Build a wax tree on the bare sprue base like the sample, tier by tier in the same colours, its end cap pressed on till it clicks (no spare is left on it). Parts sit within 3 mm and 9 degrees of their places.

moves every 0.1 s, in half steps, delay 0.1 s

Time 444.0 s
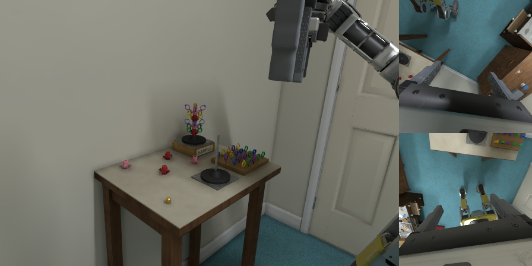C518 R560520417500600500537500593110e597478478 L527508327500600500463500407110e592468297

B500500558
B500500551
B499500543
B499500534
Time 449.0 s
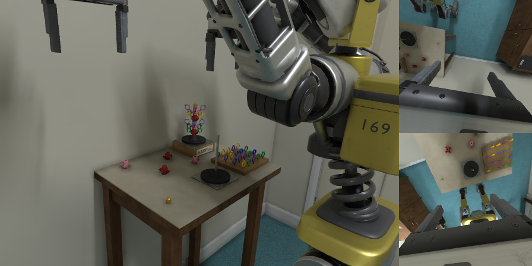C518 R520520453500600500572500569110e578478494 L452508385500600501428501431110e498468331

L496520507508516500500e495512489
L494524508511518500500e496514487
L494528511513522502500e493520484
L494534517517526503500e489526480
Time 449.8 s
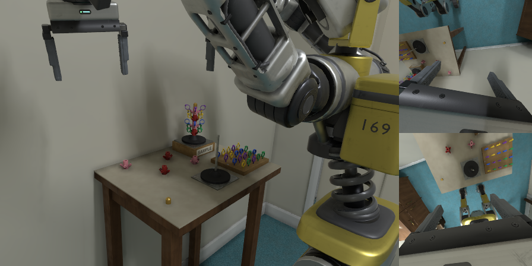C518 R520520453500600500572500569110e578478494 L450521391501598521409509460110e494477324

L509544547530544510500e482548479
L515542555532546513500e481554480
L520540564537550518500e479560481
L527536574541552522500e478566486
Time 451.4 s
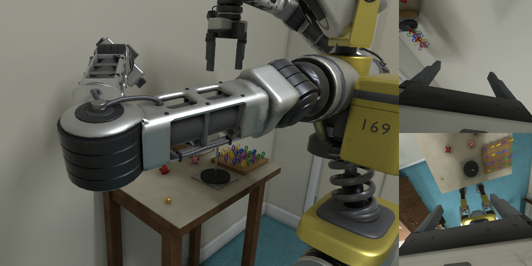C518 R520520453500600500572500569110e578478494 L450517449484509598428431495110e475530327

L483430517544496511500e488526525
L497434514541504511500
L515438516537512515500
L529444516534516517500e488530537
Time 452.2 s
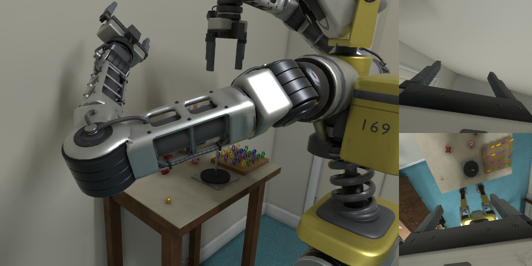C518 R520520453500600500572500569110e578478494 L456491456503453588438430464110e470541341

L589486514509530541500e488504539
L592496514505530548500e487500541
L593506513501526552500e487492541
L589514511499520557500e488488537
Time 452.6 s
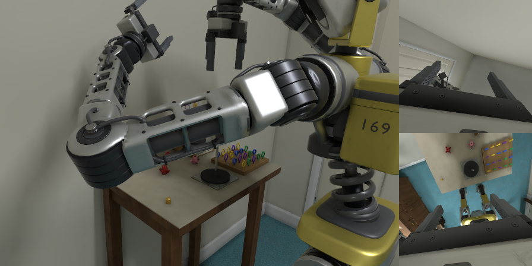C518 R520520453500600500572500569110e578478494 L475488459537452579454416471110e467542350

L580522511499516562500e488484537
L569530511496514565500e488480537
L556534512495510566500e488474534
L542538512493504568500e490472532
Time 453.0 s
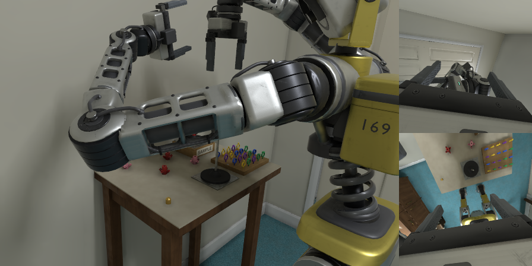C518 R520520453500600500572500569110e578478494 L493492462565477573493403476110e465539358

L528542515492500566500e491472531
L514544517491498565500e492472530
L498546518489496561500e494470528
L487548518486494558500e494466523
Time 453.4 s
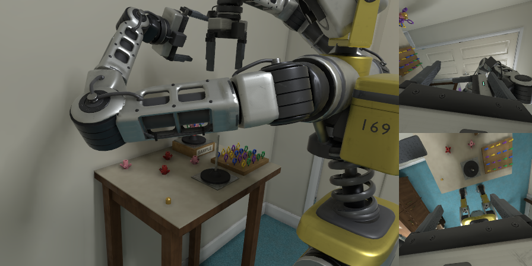C518 R520520453500600500572500569110e578478494 L500501465568515572541411481110e463533365

L480550517484490555500e495468521
L474550517481488549500e498476527
L470552515480486545500e500478525
L469556514478484541500e500480520
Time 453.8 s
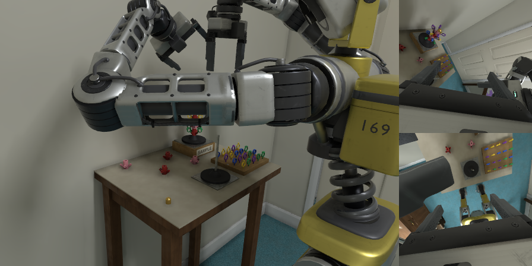C518 R520520453500600500572500569110e578478494 L496512469550549572575434494110e462526371

L469558508478484538500e500482517
L469560505477482534500e500484514
L469560502477482531500e501490518
L472560500477484528500e501492518
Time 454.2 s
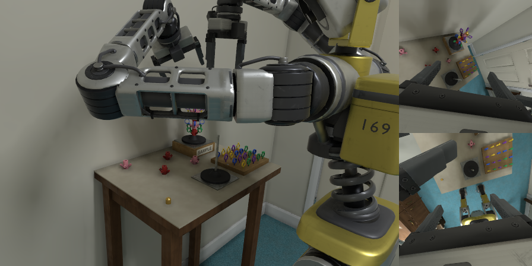C518 R520520453500600500572500569110e578478494 L489525471523572566590459513110e462522374

L476560495478484527500
L479554493481486524500
L480548491483486520500
L483542491484488518500
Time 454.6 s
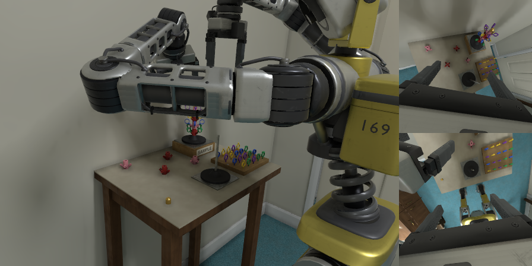C518 R520520453500600500572500569110e578478494 L484538470500584555594481529110e462521378

L486536491487490515500
L489528491491492511500
L492522494493494510500
L493516496496496507500
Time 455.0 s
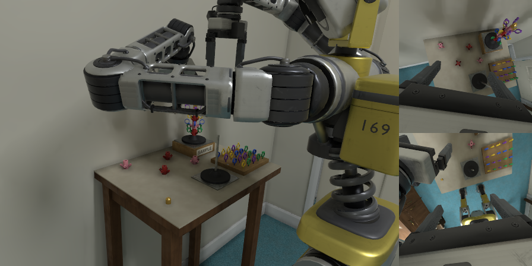C518 R520520453500600500572500569110e578478494 L480546468485588546592495538110e462521380

L496510499496498504500
hold
L500500500
hold
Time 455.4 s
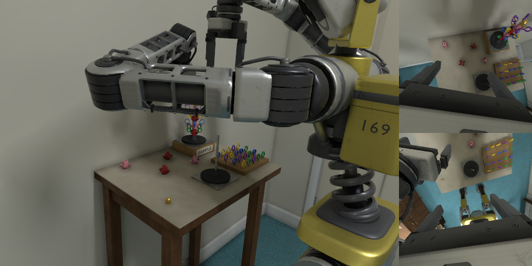C518 R520520453500600500572500569110e578478494 L479549468481588543592500540110e463521381

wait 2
R500500497497500500500
R502500490493502501500e504498504
R502500482486504503500e508496506
R503498475480504503500e513496507
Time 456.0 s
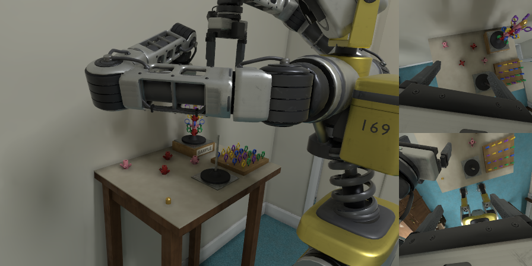C518 R520520452499600497572502569110e579478494 L479548468481588543592500540110e463521381

R503494469476506504500e517496509
R502490462470510504500e520496512
R502484456463512505500e524498513
R501478452457514505500e528498515
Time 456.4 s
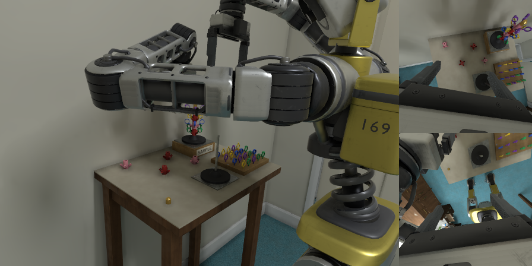C518 R520519445496598479576517563110e582477496 L479549468481588543592500540110e463521381

R501468449453518504500e529498516
R498456446449524505500e534498517
R495446449445528503500e538498519
R489434457441532502500e539498518
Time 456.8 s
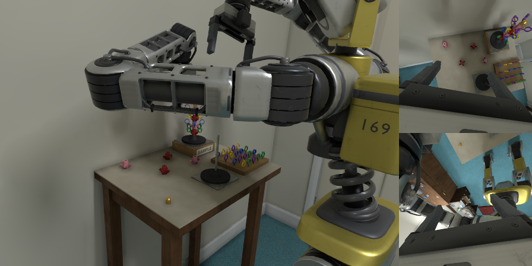C518 R520511434487584448582539542110e589476499 L479549468481588543592500540110e463521381

R482422467436536500500e542500518
R478412480432542499500e545502518
R470404498429546496500e548504518
R464402521429550493500e549506516
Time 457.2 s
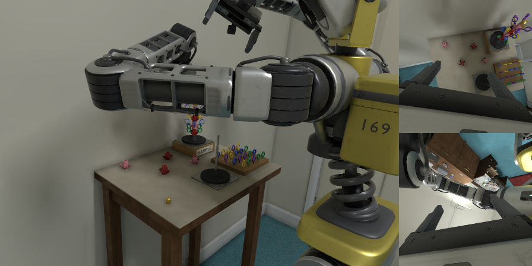C518 R516495427467552421587549496110e598476503 L479549468481588543592500540110e463521381

R458406546428556489500e552508516
R458414572425560486500e552508516
R460430597425562483500e554510515
R464450618424564479500e554514512
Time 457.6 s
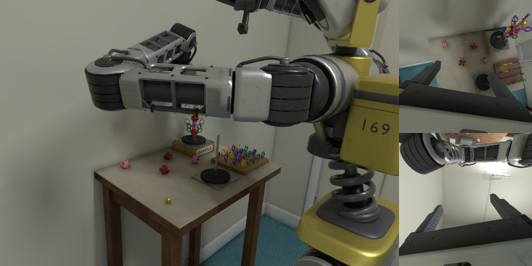C518 R508474436435511425575524439110e609477506 L479548468481588543592500540110e463521381

R473474635425564475500
R485502645427564471500
R499530648428566466500e554516506
R515560653430566462500e551520506
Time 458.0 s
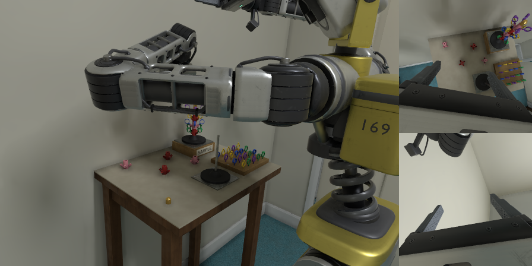C518 R503468465407493464536468412110e622480508 L479549468481588543592500540110e463521381

R527588660427566456500e547526508
R543612668423568455500e542532509
R561634658421566454500e539536509
R579644630423562452500
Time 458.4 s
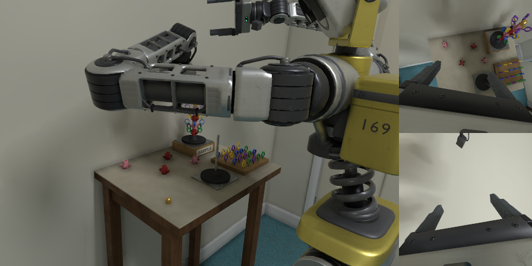C518 R509487500402517513478422442110e632486510 L479549468481588543592500540110e463521381

R592648595424556451500
R601642561429550452500
R604628530433542454500
R605614504437534455500
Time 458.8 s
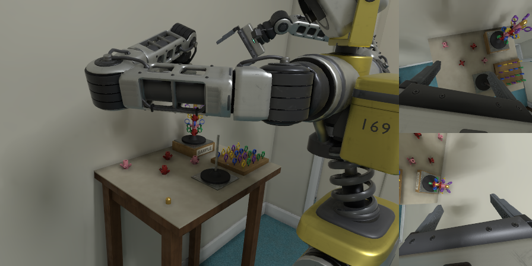C518 R529518522426562527438422509110e641494511 L479549468481588543592500540110e463521381

R599596485443528458500
R591576473448524461500
R583560467452518465500
R570544466457514470500e517510495
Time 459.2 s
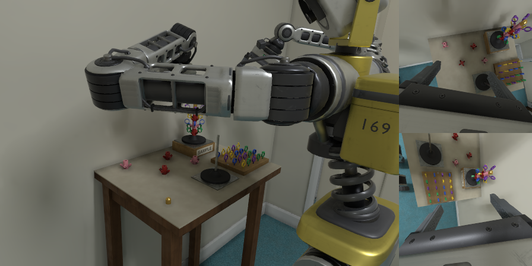C518 R551540519454589506426458553110e647501510 L479549468481588543592500540110e463521381

R560532467464510474500
R549522470472506480500
R537516475476504484500
R527508482483504488500
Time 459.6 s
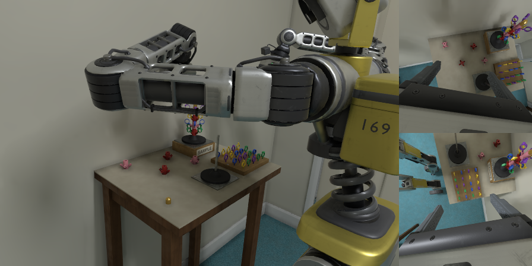C518 R565548512472594483426490566110e651504509 L479549468481588543592500540110e463521381

R516504490490502493500
hold
hold
hold
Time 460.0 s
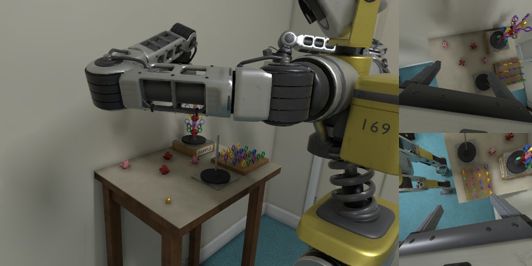C518 R569549509477594475427500568110e652506509 L479549468481588543592500540110e463521381

hold
R500524500500500500460 L499524504500500500460
R499552499501500501460 L494554511500500500460
R499580499501500501460 L491584517500500500460
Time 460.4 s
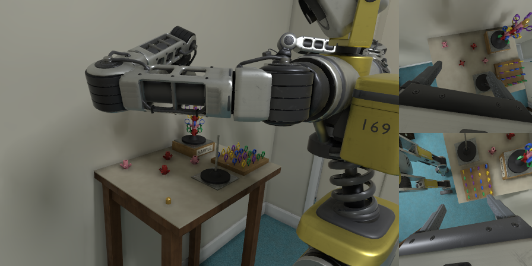C518 R569553509477594475427500568080e652506509 L479552469481588543592500540090e463522381

R500600500500500500460 L490602521501500501466e503538500
R500610500500500500469 L490612524e507544507
R499612499 L488612525e510550510
R499614499e481530512 L491612522
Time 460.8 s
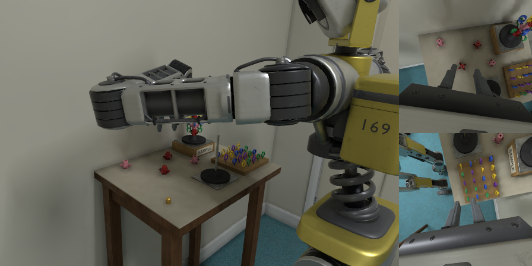C518 R569575509477594475427500568024e652511510 L477575474481588543592500540040e464531382

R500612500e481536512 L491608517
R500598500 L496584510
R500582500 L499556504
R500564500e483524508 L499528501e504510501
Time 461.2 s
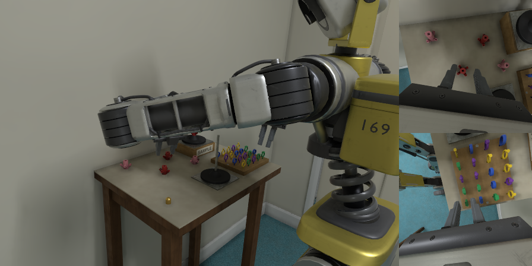C518 R568598508477594475427500568024e648517513 L475596477481588543592500540040e466541384

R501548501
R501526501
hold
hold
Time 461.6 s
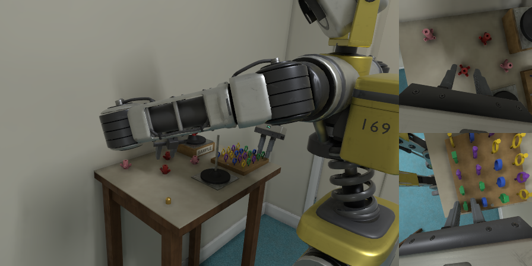C518 R569607508477594475427500568024e645521514 L475598477481588543592500540040e467542384

hold
hold
L512500524500498500500
L523504550500496500500
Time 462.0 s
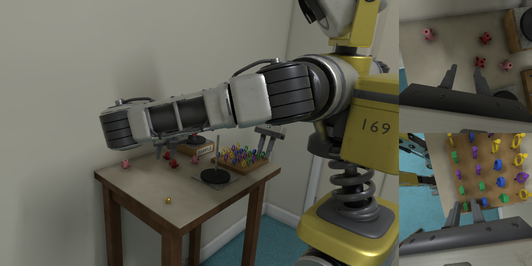C518 R569607508476594475427500568024e645521514 L475598477481588543591500540040e467542384

L529520558
L528536551500498500500
L518546530
L504544510
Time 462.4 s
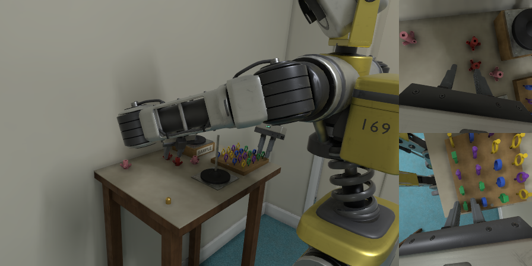C518 R569607509476594475427500568024e645521514 L482603489480588542591500542040e472546396

L499528501
hold
R499502501 L500512497
hold
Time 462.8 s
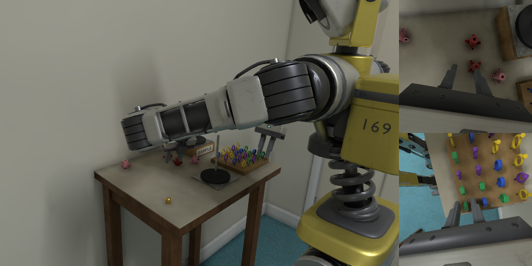C518 R569607508476594475427499568024e645521514 L481607489480588544591500542040e473548397

L500508497
L500488497
L500466497
L499448501
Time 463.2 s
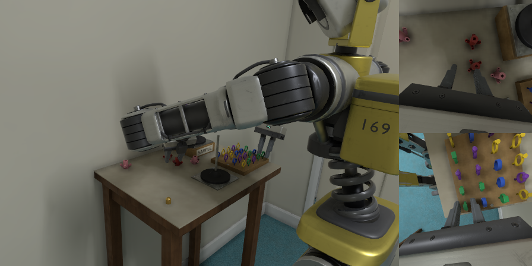C518 R568607509477594475427500568024e645521514 L482605489480588543591500542040e473548397

L500452500
L500472500
hold
hold
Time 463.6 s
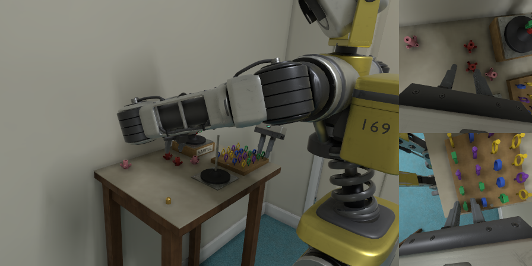C518 R568607509476594475427500568024e645521514 L482597489480588543591500542040e472544397

L508502517500496500500
L516508534500494500500
L518528533500496500500
L511546520
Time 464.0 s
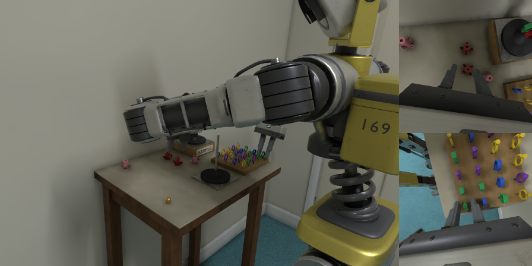C518 R569607509476594475427500568024e645521514 L484599494479588542590500545040e474545401

L506548509500498500500
L501540504
L501524501
hold
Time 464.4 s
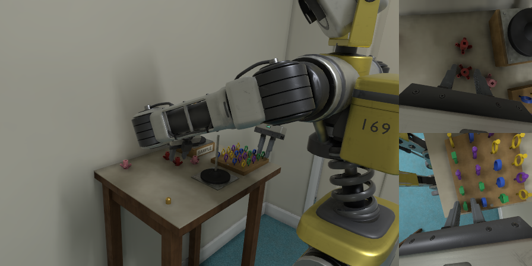C518 R568607509476594475427500568024e645521514 L485608496478588542589500546040e477549404

hold
L499500499500500500474
L499500499
hold
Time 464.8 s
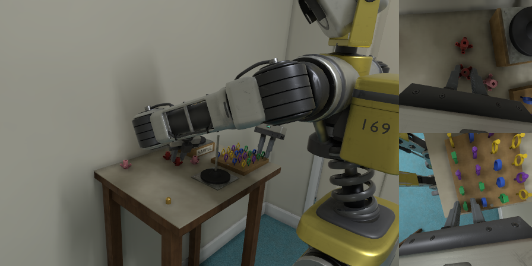C518 R568607509476594475427500568024e645521514 L485608496478588542589500546017e478549404

hold
L500494500
L500472500
L503442497501502499500e483468497
L519414488500506500500
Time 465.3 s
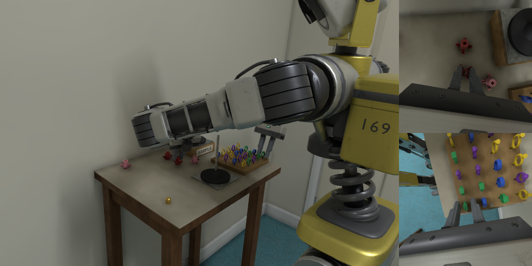C518 R568607509476594475427500568024e645521514 L485606496478588542589500546017e477548404

L536398474499512499500
L556402457499518499500
L573416446500524500500
L583426439500528500500
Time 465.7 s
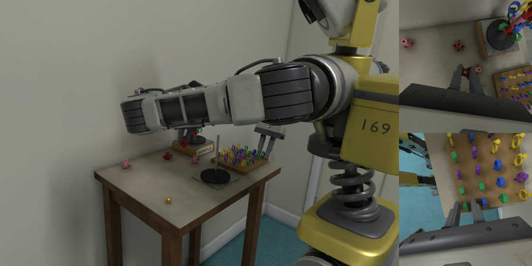C518 R568607509476594475427500568024e645521514 L492585490483588544593500538017e472539400

L587430435499530499500
L587434435499530499500
L582442438499528501500
L566470450497522500500
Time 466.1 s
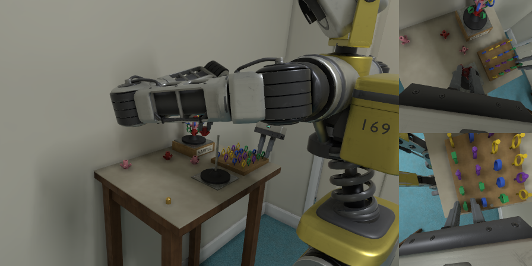C518 R568607509476594475427500568024e645521514 L510570476492588547599500517017e468533396

L544498468499516499500
L523508483
hold
hold
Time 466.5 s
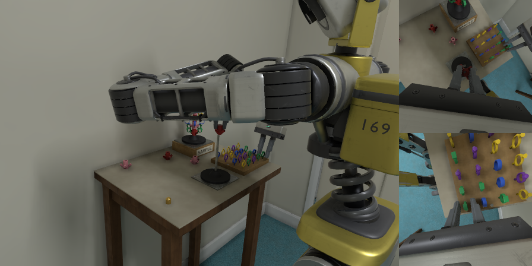C518 R568607509476594475427500568024e645521514 L520566468498588547600500505017e468532396

L501502501500502500500
hold
L500500500
L500500503
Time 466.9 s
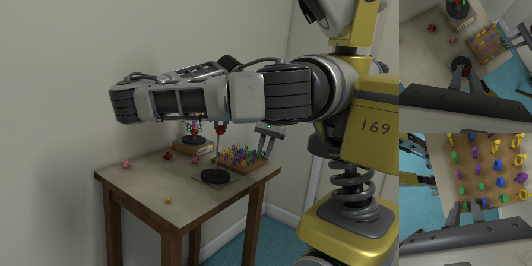C518 R568607509476594475427500568024e645521514 L521567468498588547600500504017e468532396

L497504517
L494508528
L495508521
L498508507e503494506
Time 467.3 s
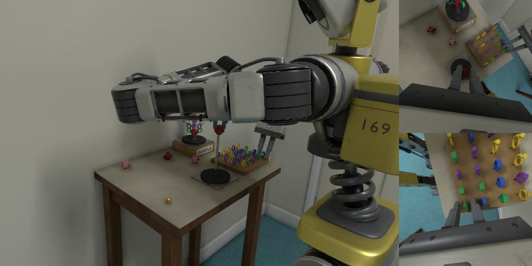C518 R568607509476594475427500568024e645521514 L520568472498588547600500504017e469533398

L500508500e501496501
L500506500
L500508500
L500508500
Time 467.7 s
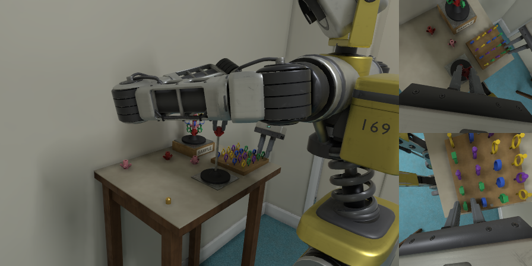C518 R568607509476594475427500568024e645521514 L520569472498588547600500504017e469533398

hold
hold
hold
L500524500
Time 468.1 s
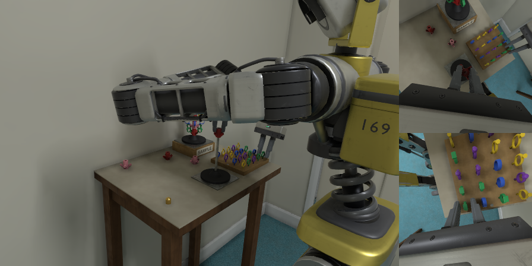C518 R568607509476594475427500568024e645521514 L520570472498588547600500504017e469533398

L500552500499500501500
L500574500
L500586500
L500592500
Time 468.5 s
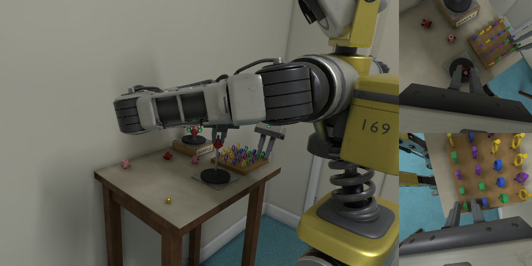C518 R568607509476594475427500568024e645521514 L520583472498589546600500504018e470539397

L500586500
L500566500
L500544500
L500520500
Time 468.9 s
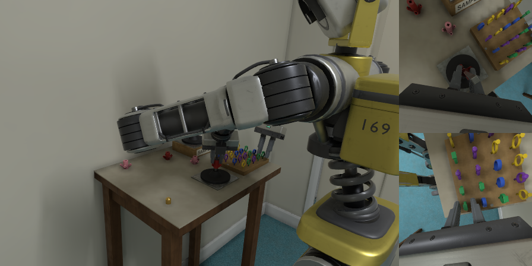C518 R568607509476594475427500568024e645521514 L520599472498589546600500504018e472548394

hold
L500500500
hold
R500500500500500500484 L500500500500498500519
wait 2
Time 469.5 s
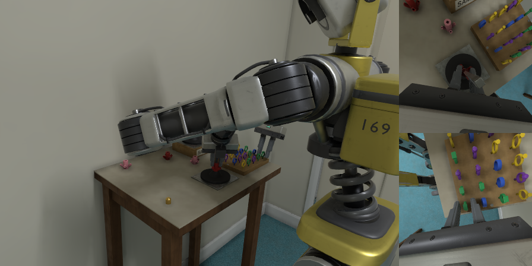C518 R568607509476594475427500568024e645521514 L520601472497589546600500505026e472550394

hold
R500496500 L500496497
R500472500 L502478484e489484491
R499444499501504499500 L496458467501502499500e482472479
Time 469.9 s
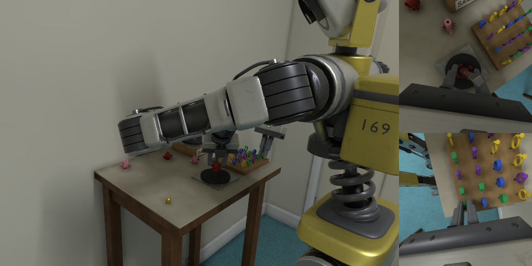C518 R569606509477594475427500568008e645521514 L520600472497589546600500505036e472549394

R490422496503522494500 L472446451499504499500
R482420493506542492500 L443444444497508500500
R475450488509560486500 L423458449494512500500
R471488484509574483500 L414472458494512500500
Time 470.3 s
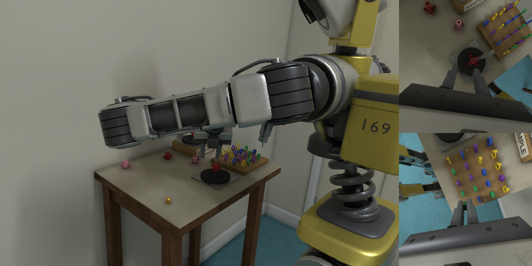C518 R566590508476596484444500583008e648517513 L512589461500589546600500500036e466541383

R469504483507582482500e437482522 L407478462494512500500
R469506480503586480500e425480523 L403478460494514500500
R469506480499590479500e413482520 L397478457494514500500
R468506475498594477500e404486516 L395478455493514501500
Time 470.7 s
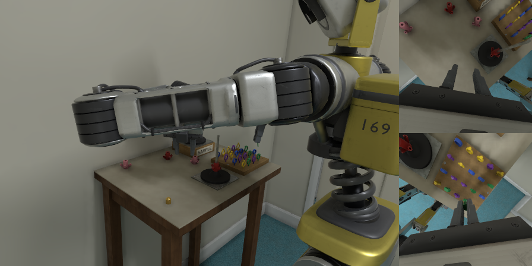C518 R559590503487599500502500600008e636514517 L491583452504591542600500490036e463533364

R468506473492596477500e408492509 L392476455494516503500
R468506470488596479500 L392476455494516503500
R467504468485596481500 L393474453493516501500
R462504467482596484500 L395474455493516501500
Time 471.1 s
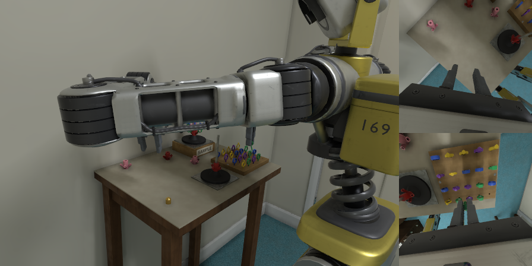C518 R552591497504600496568500573008e616512520 L467578443508593537598500479036e464528351

R461504465479596490500e465512498 L406478460496514501500
R458504465477596494500e479506498 L430484471497510503500
R457504467477596497500 L456492481497506503500
R457504467476596501500 L482498493
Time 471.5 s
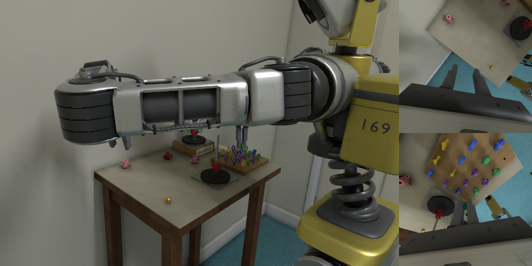C518 R542592490502597477600500509008e608514519 L448574435510594533596500470036e465525348

R452504468476596507500
R450506468479594510500
R452514468483576508500e497510500
R461528468490542507500e475508497 L500500500
